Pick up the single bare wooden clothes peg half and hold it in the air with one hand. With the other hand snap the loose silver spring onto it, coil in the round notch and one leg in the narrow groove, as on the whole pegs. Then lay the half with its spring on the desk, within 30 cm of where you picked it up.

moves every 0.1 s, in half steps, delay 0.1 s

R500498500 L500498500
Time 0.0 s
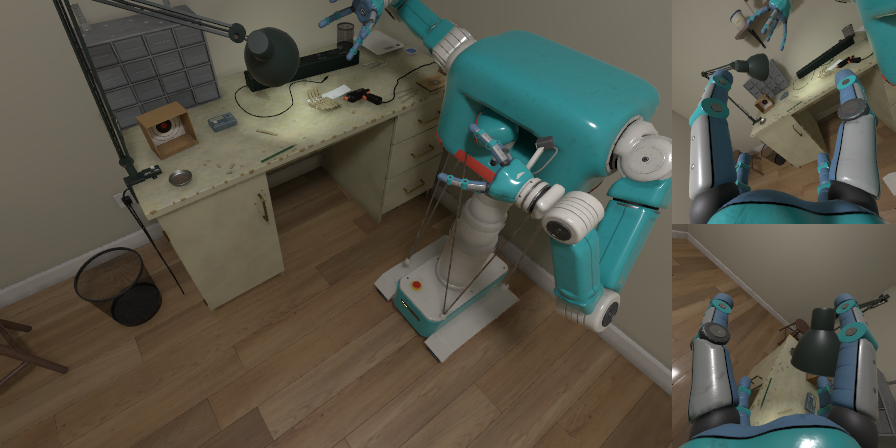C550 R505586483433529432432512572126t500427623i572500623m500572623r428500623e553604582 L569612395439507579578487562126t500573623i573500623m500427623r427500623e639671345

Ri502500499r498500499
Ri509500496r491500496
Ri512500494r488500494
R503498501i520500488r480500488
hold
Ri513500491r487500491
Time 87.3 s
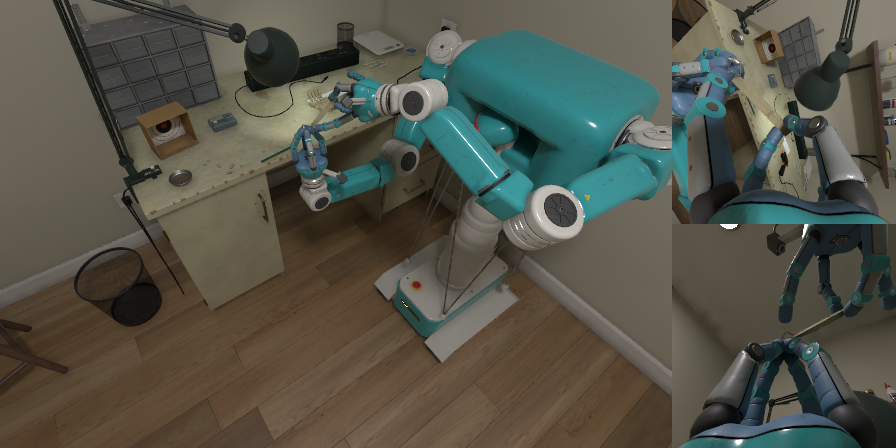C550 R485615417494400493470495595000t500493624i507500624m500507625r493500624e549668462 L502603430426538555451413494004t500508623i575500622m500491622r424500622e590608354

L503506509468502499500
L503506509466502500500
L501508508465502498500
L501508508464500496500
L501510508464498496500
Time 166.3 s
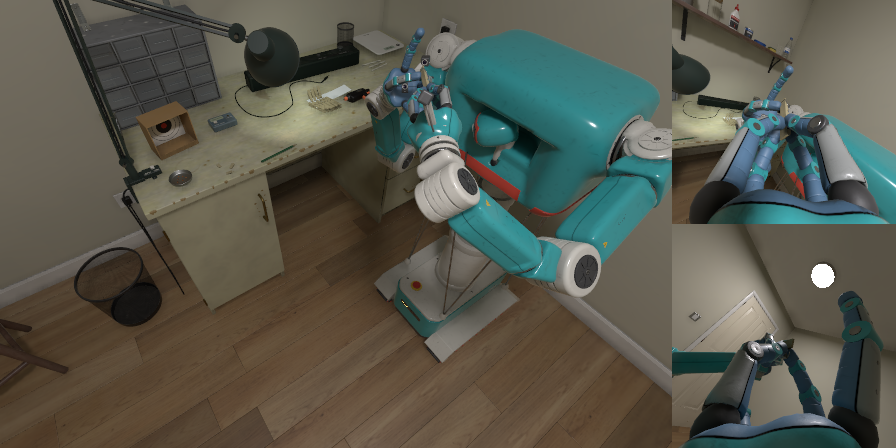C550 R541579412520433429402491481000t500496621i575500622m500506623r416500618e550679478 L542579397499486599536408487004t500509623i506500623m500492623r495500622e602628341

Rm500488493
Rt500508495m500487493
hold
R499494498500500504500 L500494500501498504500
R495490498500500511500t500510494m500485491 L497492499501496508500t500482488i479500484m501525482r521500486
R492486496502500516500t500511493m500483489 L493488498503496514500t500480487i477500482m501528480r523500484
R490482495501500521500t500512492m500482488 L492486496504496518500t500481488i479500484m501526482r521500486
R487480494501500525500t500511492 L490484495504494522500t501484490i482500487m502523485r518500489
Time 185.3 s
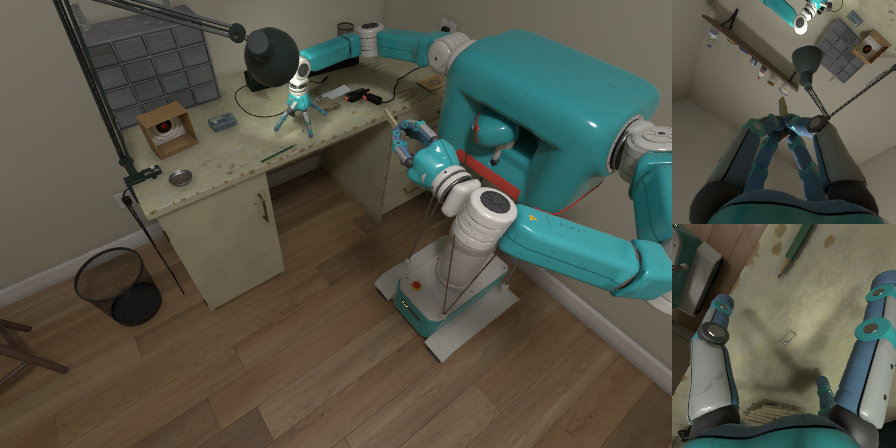C550 R470684525500600500450500587118t500434624i596500608m500566624r404500608e530628566 L531591384454496589486599497004t500509623i505500623m500492623r494500623e625603321

R501500502t500507499m500490499 Lt502481488m505525482r510502495
R501500502t500506500m500489500 Lt502481488m505525482r510502495
Rt500505500m500489500 Lt502481488m505525482r510502495
R501500502t500506500m500488500 Lt502481488m505525482r510502495
R501500502498498501500t500507500m500488497 Lt502481488m505525482r510502495
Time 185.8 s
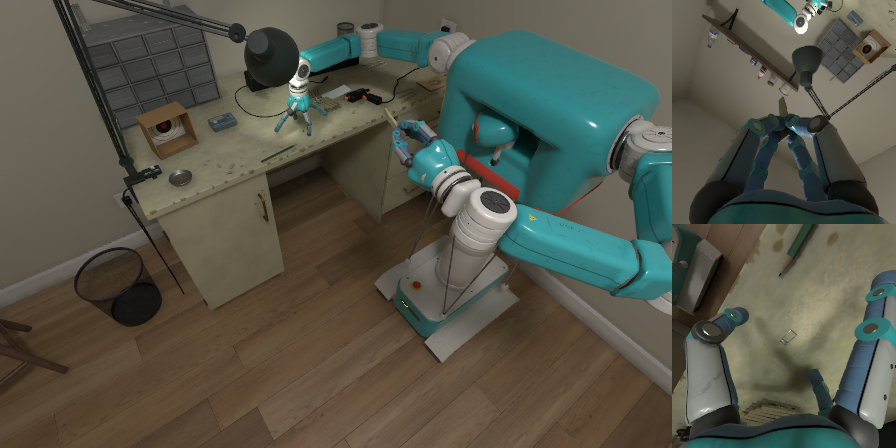C550 R470685525500600500449500586091t500445623i596500608m500550623r404500608e530628566 L531591384454496589486599497004t500509624i505500623m500492623r495500623e625603321

Rt500508500m500488494 Lt502481488m505525482r510502495
R503498501t500508500m500488490 Lt502481487m505525481r510502494
R503498501t500508498m500488490 Lt502481487m505525481r510502494
R501500504t500507496m500489493 Lt502481488m505525482r510502495
R501500504502498499500t500509494m500489497 Lt502481488m505525482r510502495
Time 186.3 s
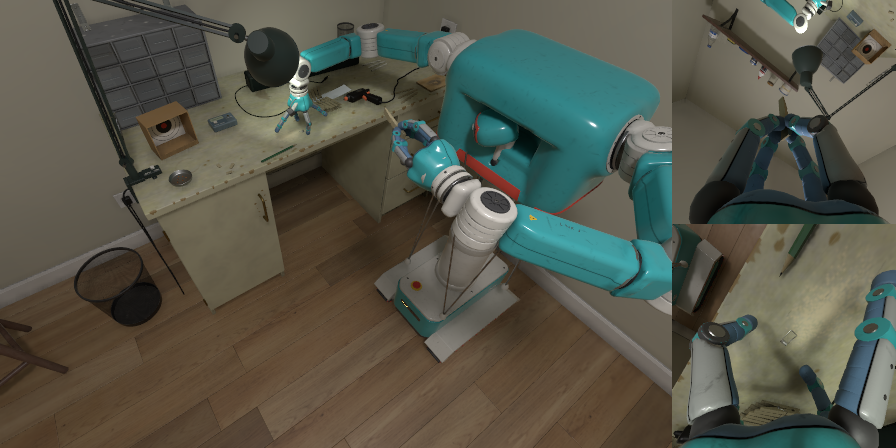C550 R470685525500600500449500586061t500457622i596500608m500531613r404500608e530629566 L531591384454496589486599497004t500509623i505500623m500492623r495500623e625603321

Rt500511491m500489499 Lt502481488m505525482r510502495
R501498502t500513491m500495499 Lt502481488m505525482r510502495
R501500502t500510494m500495500 Lt502481488m505525482r510502495
R501500502499498503500t500507497m500496500 Lt502481488m505525482r510502495
R503500501t500505499 Lt502481488m505525482r510502495
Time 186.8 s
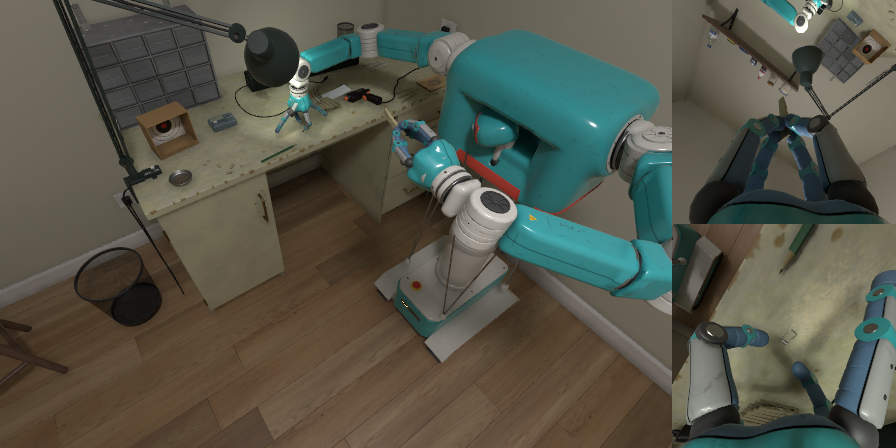C550 R470686526500600501448500585036t500472612i596500608m500521611r404500608e530629566 L531591384454496589486599497004t500509624i505500623m500492623r495500623e625603321

Rt500505500 Lt502481488m505525482r510502495
R501500502t500506500 Lt502481488m505525482r510502495
R501500502t500503499m500497498 Lt502481488m505525482r510502495
R503500501500498500500t500501500m500500499 Lt502481488m505525482r510502495
R503500501t500501499m500498499 Lt502481487m505525481r510502494
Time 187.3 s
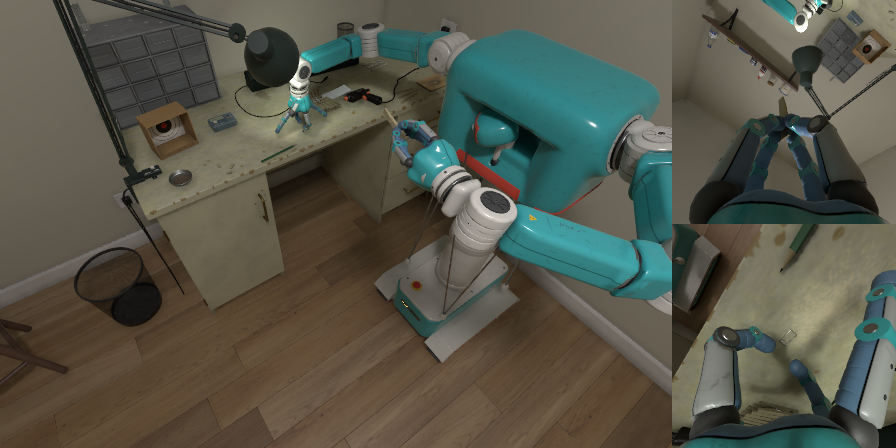C550 R470686526499600500447500585023t500480611i596500608m500517611r404500608e531629567 L531591384454496589486599497004t500509624i505500623m500492623r495500623e625603321

Rt500505497i496500503m500493496r501500501 Lt502481487m505525481r510502494
R501500502t500501500i500500501m500500501r499500500 Lt502481488m505525482r510502495
Rt500501501m500502501 Lt502481488m505525482r510502495
R501500502500498500500 Lt502481488m505525482r510502495
Ri501500499 Lt502481488m505525482r510502495
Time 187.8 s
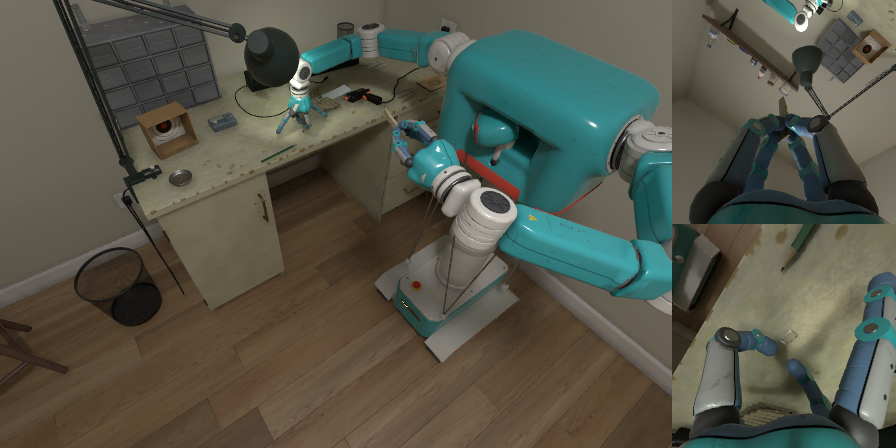C550 R470687526499600500446500584019t500482610i595500609m500515610r403500608e531629567 L531591384454496589486599497004t500509623i505500623m500492623r494500623e625603321

R503498501 Lt502481488m505525482r510502495
R503498503 Lt502481488m505525482r510502495
R501500504500498500500 Lt502481488m505525482r510502495
Lt502481488m505525482r510502495
Lt502481488m505525482r510502495
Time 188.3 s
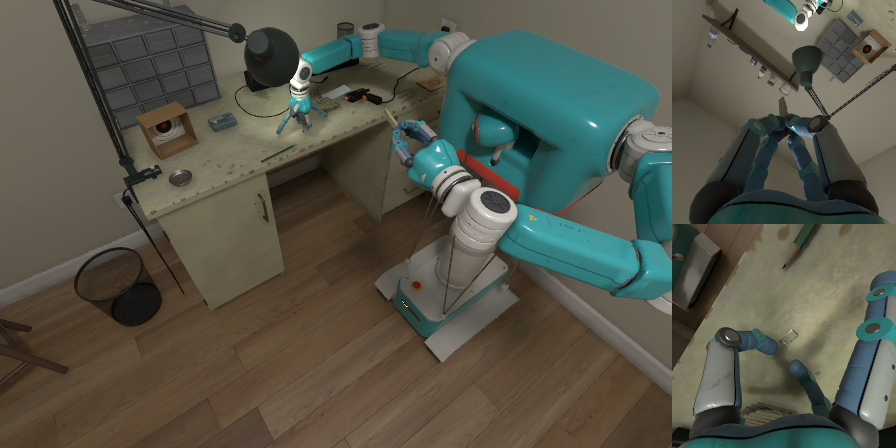C550 R471688527500600500445500583022t500482611i596500608m500517611r403500608e531629567 L531591384454496589486599497004t500509624i505500623m500492623r495500623e625603321

R503500501 Lt502481488m505525482r510502495
R503504501 Lt502481488m505525482r510502495
R501510502 Lt502481488m505525482r510502495
R500512500 Lt502481487m505525481r510502494
R500512500 Lt502481487m505525481r510502494
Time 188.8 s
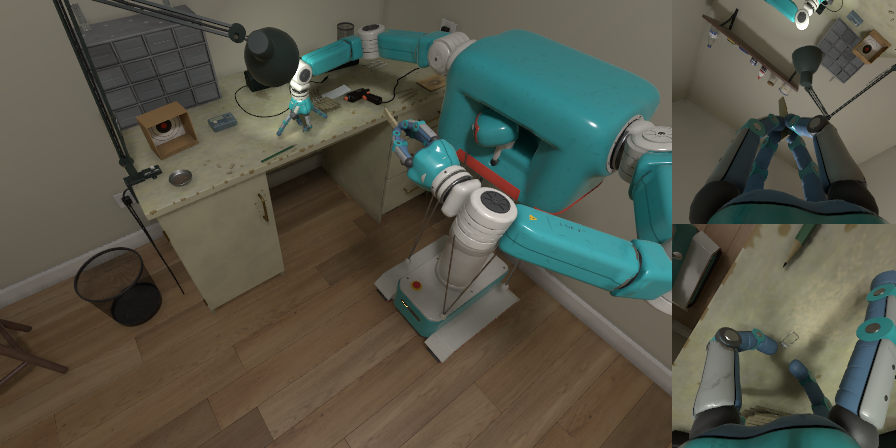C550 R471690527500600500445500583022t500482611i596500608m500517611r403500608e531630567 L531591384454496589486599497004t500509624i505500623m500492623r495500623e625603321

R500510500 Lt502481488m505525482r510502495
R503508501 Lt502481488m505525482r510502495
Lt502481488m505525482r510502495
Lt502481488m505525482r510502495
R500498500 Lt502481488m505525482r510502495
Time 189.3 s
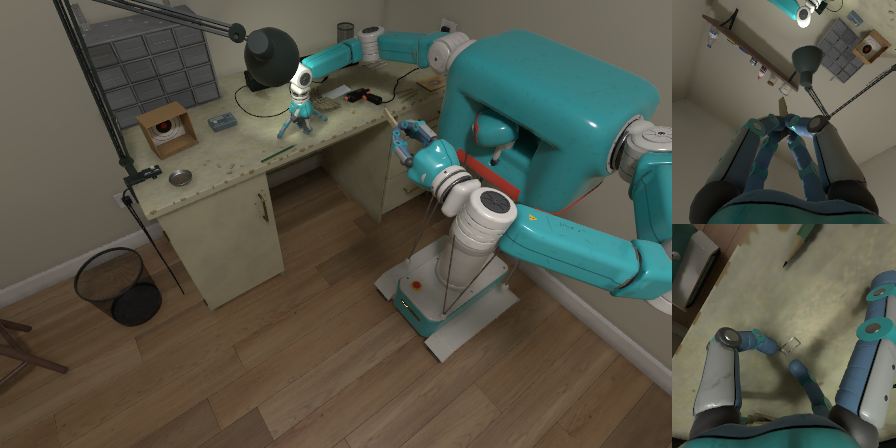C550 R471692527500600500445500583022t500482611i596500608m500517611r403500608e532631566 L531591384454496589486599497004t500509624i505500623m500492623r495500623e625603321

Lt502481488m505525482r510502495
Lt502481488m505525482r510502495
Lt502481488m505525482r510502495
Lt502481488m505525482r510502495
R500498500499502498500 Lt502481488m505525482r510502495
R500500500499506498500 Lt502481488m505525482r510502495
R502504499500506500500 Lt502481488m505525482r510502495
R503504501500504500500 Lt502481487m505525481r510502494
R501504502 Lt502481487m505525481r510502494
